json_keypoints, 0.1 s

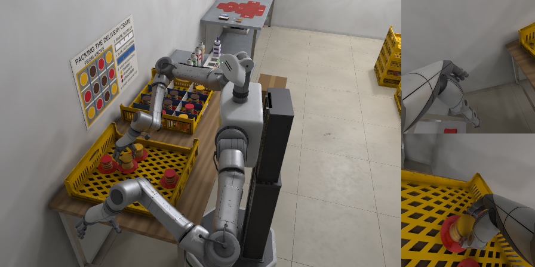R 593 -9 858, 0 0 -100, 83 56 0, 51, tips 13 15 134, 25 82 135, 7 81 135, -11 44 63. L 506 522 1030, 0 0 -100, -99 -17 0, 104, tips 9 10 133, 25 -112 135, 6 -113 135, -11 -113 131. Base. Camera 106 1168 2032, 7 -77 -63, -99 -11 2
{"right": {"points": [592.8, -8.3, 977.6, 563.5, -28.1, 857.6, 622.2, 11.0, 857.5], "thumb": [12.7, 14.7, 134.0], "index": [25.5, 81.7, 135.3], "middle": [6.7, 81.1, 135.4], "ring": [-10.7, 44.0, 63.4]}, "left": {"points": [506.3, 522.6, 1150.0, 445.2, 511.9, 1030.1, 567.0, 533.1, 1029.9], "thumb": [8.8, 9.9, 133.1], "index": [24.9, -112.5, 134.8], "middle": [6.5, -112.6, 135.3], "ring": [-11.4, -113.3, 131.3]}, "base": [0.0, 0.0, 0.000]}

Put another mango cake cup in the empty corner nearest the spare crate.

{"right": {"points": [596.4, -34.2, 1018.9, 572.7, -49.5, 899.0, 619.8, -19.8, 898.8], "thumb": [13.4, 26.9, 132.6], "index": [24.7, 75.3, 134.3], "middle": [6.7, 74.6, 134.0], "ring": [-10.6, 44.8, 61.4]}, "left": {"points": [506.0, 522.5, 1150.2, 444.9, 511.8, 1030.3, 566.8, 533.0, 1030.1]}, "base": [0.1, 0.0, 0.001]}
